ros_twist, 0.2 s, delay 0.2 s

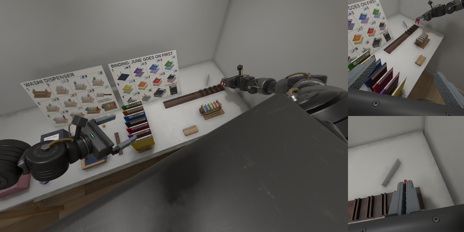R 532 -690 902, 79 -13 -60, -16 -99 0, 4. L 379 26 1159, 29 -80 -53, -95 -30 -6, 110. Base. Camera 109 -34 1607, 43 -25 -87, -50 -87 0

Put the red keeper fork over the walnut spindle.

right_twist: {linear: {x: -0.154, y: 0.150, z: 0.020}, angular: {x: 0.00, y: 0.00, z: 0.00}}
right_gripper: {position: 0.000}
left_twist: {linear: {x: 0.000, y: 0.000, z: 0.000}, angular: {x: 0.00, y: 0.00, z: 0.00}}
left_gripper: {position: 0.110}
cmd_vel: {linear: {x: 0.000, y: 0.000}, angular: {z: 0.00}}
